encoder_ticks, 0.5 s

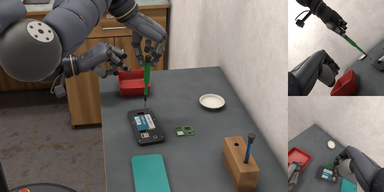R joints 49 29 -79 113 22 -84 70, 459 -42 1039, -6 -4 -100, 98 17 -7, 3, tips 15 35 125, 15 61 125, 7 45 62, -10 43 56, -22 42 51. L joints 23 13 -102 83 -64 -111 105, 394 51 963, 78 31 -54, -55 -5 -83, 0, tips 21 -44 80, 18 -46 124, 6 -43 74, -10 -40 66, -22 -39 59. Torso joints 921. Base. Camera 509 -868 1489, -6 83 -56, 100 7 -1
2610,2377,1147,3339,2299,1088,2842,3,15,35,125,15,61,125,7,45,62,-10,43,56,-22,42,51,2310,2192,882,2996,1315,790,3243,0,21,-44,80,18,-46,124,6,-43,74,-10,-40,66,-22,-39,59,921,0,0,2048

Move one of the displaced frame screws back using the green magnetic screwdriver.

2585,2392,1139,3362,2242,1118,2872,0,17,46,121,17,50,122,7,45,62,-11,43,56,-22,42,51,2310,2192,882,2996,1315,790,3243,0,21,-44,80,17,-48,125,6,-43,74,-10,-40,66,-22,-39,59,921,0,0,2048
